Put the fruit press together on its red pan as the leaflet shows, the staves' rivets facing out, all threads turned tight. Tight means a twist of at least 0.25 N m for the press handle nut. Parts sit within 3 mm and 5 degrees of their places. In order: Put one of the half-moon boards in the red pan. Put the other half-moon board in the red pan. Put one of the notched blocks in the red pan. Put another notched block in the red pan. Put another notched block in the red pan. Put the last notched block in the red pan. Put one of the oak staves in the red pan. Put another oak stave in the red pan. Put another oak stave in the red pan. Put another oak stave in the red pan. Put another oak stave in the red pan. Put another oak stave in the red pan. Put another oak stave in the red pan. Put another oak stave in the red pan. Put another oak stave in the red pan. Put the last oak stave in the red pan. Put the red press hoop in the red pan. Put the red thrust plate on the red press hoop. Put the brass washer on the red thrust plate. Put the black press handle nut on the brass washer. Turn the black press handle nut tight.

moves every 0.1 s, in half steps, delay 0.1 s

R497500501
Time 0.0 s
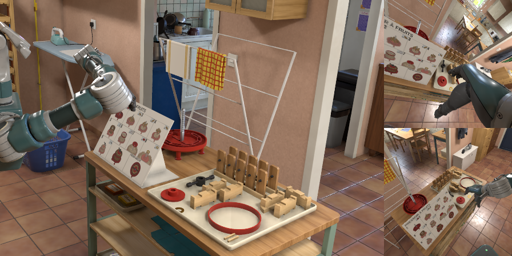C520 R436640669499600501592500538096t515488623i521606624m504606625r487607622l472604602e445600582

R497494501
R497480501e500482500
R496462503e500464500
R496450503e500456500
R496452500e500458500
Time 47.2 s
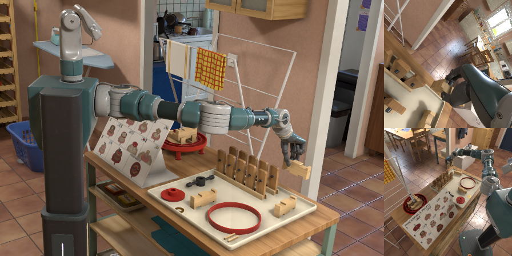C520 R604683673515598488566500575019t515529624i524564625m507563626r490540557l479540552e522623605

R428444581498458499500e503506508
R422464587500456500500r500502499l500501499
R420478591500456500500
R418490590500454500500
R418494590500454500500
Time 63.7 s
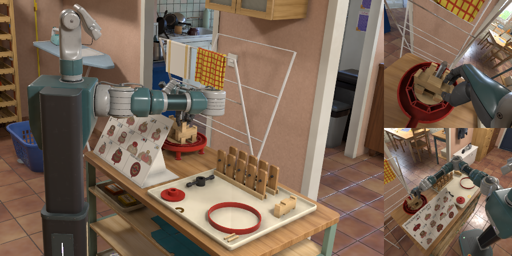C520 R497687768487597519580499561019t515531624i524564625m506564625r490543556l478541551e523630669

R499508497t503518495
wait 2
Rt501509497i499496499m500495498
Rt499500500i500499500m500499500
R498496499t500499500i500501500m500501500
R496490498t500499500i500502500m500502500
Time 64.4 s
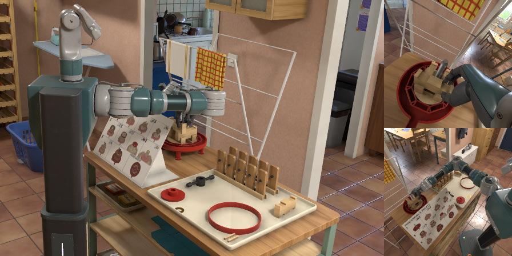C520 R497688768487597519580499561021t515529625i524565625m507565625r490543556l478541551e523630670

R496474498t500499500i500502500m500502500
R500454496t500498500i500503500m500503500
R513434479500504500500t500491500i500508500m500508500r500498503l500500502
R529426460498510499500t500490500i500508500m500508500r500499503l500499503
R553444433496516498500r500498506l501498506
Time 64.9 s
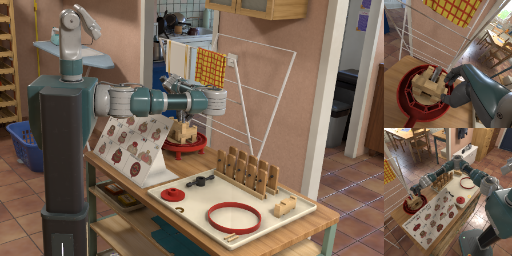C520 R499677765487597519581499559034t515523625i524572625m507572625r490542558l478541552e524628668

R571472410496522498500i499502500r500499505l500499504
R580494399496526498500r500500504l500500502
R580504399496530498500r500500502l500500502
R579506400494532498500r500500502
R578508402494532498500
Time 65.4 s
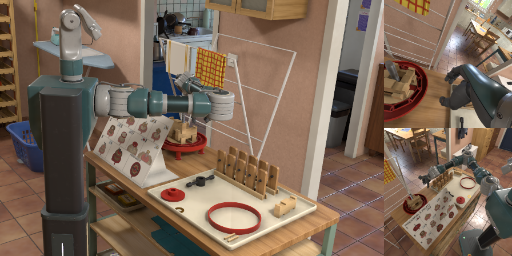C520 R520673741493598519592499539042t514518625i523575625m507575625r490541564l478540557e529625646

R578508402493534497500r500500502l501500501
R580510403493536497500r500499501e496494425
R578510404494536500500l500500501
R578510404494536500500
R578510404494536500500
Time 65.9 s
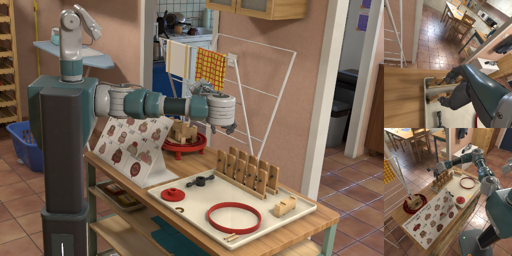C520 R541676716499599514600500508042t515518625i523575625m507575625r490540566l479539559e528622626

R577512406494538500500
R577512406493538501500e488498456
R580514405493538501500
R580514405493536501500
R580516405494536500500
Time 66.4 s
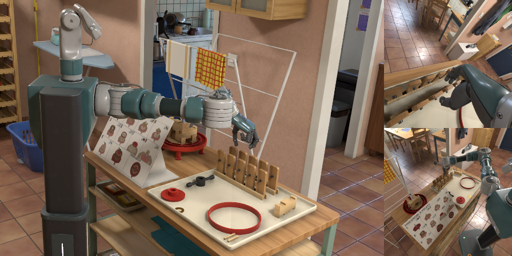C520 R563679691502600508597500474042t515518625i523575625m507575625r490540566l478539559e524620612

R579518407495534502500
R579524407495534502500
R581530408495532502500e498502495
R578540409495530502500e501508503
R576550414496528500500e508512516
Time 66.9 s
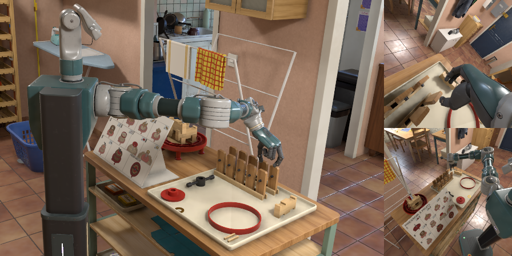C520 R585686666501600503584501446042t515518625i523575625m507575625r490540566l478539559e522618606

R570560423496526500500e511514526
R557562439497520501500
R544560455497514501500
R528546473498508499500
R516532483499504497500
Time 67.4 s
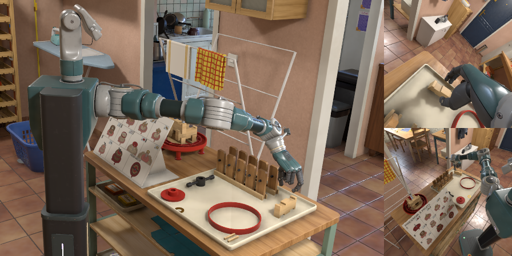C520 R601702648499600500573501431042t515518625i523575625m507575625r490540566l478539559e524622611

R506516491
hold
R497500501
hold
Rt500504500i500498500m500497500
R495508502t500506500i500496500m500495500
